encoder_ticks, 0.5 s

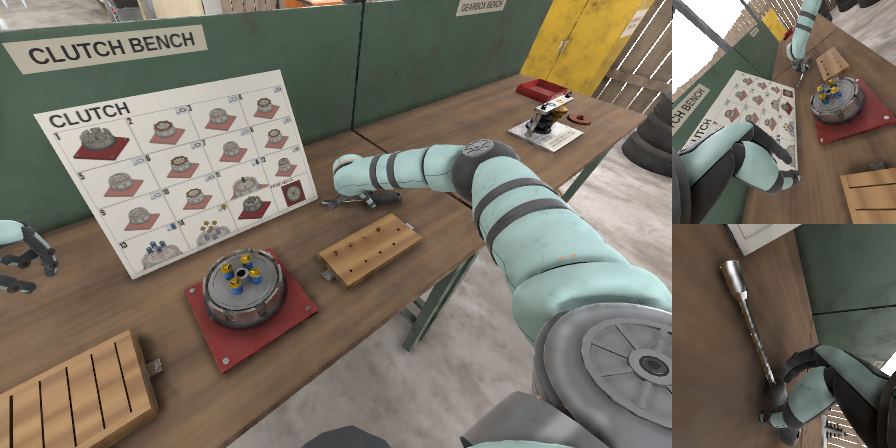R joints 77 55 -98 64 67 -74 82, 610 -456 17, -20 -51 -83, 93 -37 0, 45, tips 13 10 105, 21 68 106, 5 68 105. L joints 64 70 -41 113 111 -78 26, 478 175 221, 0 -1 -100, -61 79 -1, 5, tips 13 -27 105, 13 -52 106, 6 -37 62. Torso joints 270. Base. Head -29 41. Camera 119 -41 549, 60 -37 -71, -48 -87 5
2928,2670,931,2773,2814,1204,2982,45,13,10,105,21,68,106,5,68,105,2778,2843,1576,3338,3314,1157,2345,5,13,-27,105,13,-52,106,6,-37,62,270,0,0,2048,1716,2509

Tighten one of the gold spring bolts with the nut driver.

2959,2686,921,2804,2840,1179,2986,47,13,10,105,20,69,106,5,69,105,2776,2843,1576,3338,3313,1158,2345,5,13,-28,105,13,-52,106,5,-37,62,271,0,0,2048,1716,2509
